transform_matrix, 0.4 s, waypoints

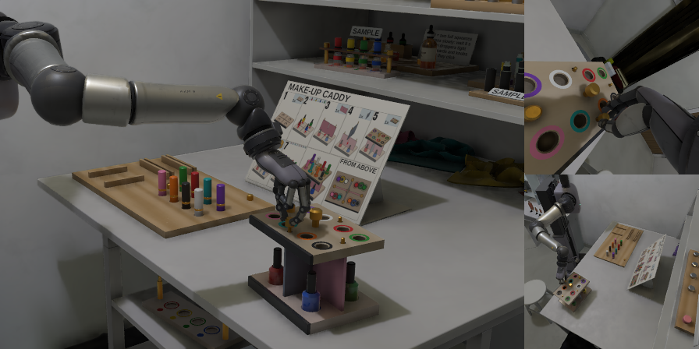R 117 -680 926, -3 -1 -100, -20 -98 1, 9, tips 12 29 104, 20 50 105, 5 51 105, -9 37 47. Base. Camera -838 -1145 1327, 84 46 -30, 48 -88 2
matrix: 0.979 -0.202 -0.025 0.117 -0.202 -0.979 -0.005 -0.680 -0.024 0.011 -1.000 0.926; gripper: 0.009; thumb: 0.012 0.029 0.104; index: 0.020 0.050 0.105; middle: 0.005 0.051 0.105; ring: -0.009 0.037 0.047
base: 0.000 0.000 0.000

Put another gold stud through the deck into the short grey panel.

matrix: 0.979 -0.202 -0.033 0.117 -0.203 -0.979 -0.010 -0.680 -0.030 0.016 -0.999 0.915; gripper: 0.000; thumb: 0.013 0.035 0.102; index: 0.019 0.045 0.104; middle: 0.005 0.048 0.104
